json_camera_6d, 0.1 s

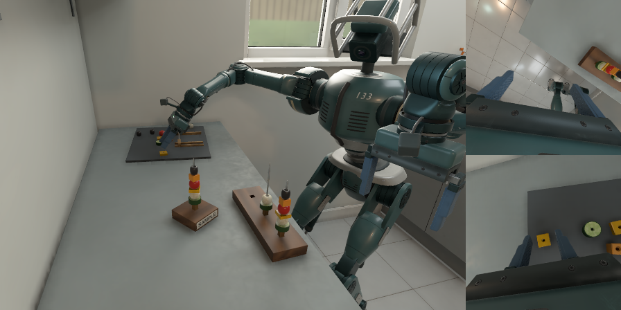R -268 -48 1150, -59 79 16, -31 -40 86, 45. L 277 81 498, -3 91 42, -59 -35 72, 110. Base. Camera 508, 3 -91 -42
{"right": {"position": [-0.268, -0.048, 1.150], "rotation": [-0.744, -0.460, -0.485, -0.310, -0.405, 0.860], "gripper": 0.045}, "left": {"position": [0.277, 0.081, 0.498], "rotation": [-0.804, 0.229, -0.549, -0.594, -0.355, 0.722], "gripper": 0.110}, "base": [0.000, 0.000, 0.000]}

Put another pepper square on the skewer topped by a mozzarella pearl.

{"right": {"position": [-0.267, -0.047, 1.150], "rotation": [-0.742, -0.462, -0.486, -0.312, -0.405, 0.860], "gripper": 0.045}, "left": {"position": [0.277, 0.081, 0.497], "rotation": [-0.804, 0.229, -0.549, -0.594, -0.355, 0.722], "gripper": 0.110}, "base": [0.000, 0.000, 0.000]}
